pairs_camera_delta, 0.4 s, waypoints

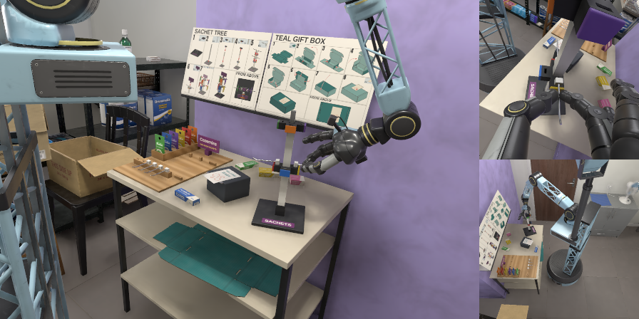R 207 14 953, -71 42 56, 30 -55 78, 0, tips 0 -13 176, 30 101 174, 0 10 178, -30 100 174. Base. Camera 552, 7 -93 -37

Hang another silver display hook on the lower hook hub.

position x=-1 y=+1 z=+0 rotation rx=+0.0 ry=+0.0 rz=-0.1 grip=+1 thumb thumb_x=+0 thumb_y=+4 thumb_z=-2 index index_x=+0 index_y=+0 index_z=+0 middle middle_x=+0 middle_y=-7 middle_z=-3 ring ring_x=+0 ring_y=+0 ring_z=+0 | base forward=+0 left=+0 turn_left=+0.0
